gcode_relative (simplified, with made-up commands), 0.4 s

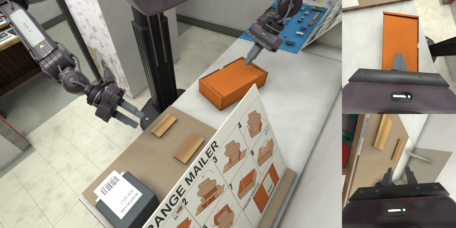R 455 -361 132, 71 48 -52, 21 56 80, 36. L 464 104 122, -12 -52 -85, -99 8 9, 0. Base. Camera 877 -444 627, -58 28 -77, 55 83 -11

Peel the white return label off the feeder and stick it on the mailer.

T1 G91 G1 X18.8 Y-103.4 Z-16.4 A19.7 B3.8 C-4.1 S31.2
T2 G91 G1 X-0.5 Y-0.1 Z0.3 A0.0 B0.0 C0.0 S0.3
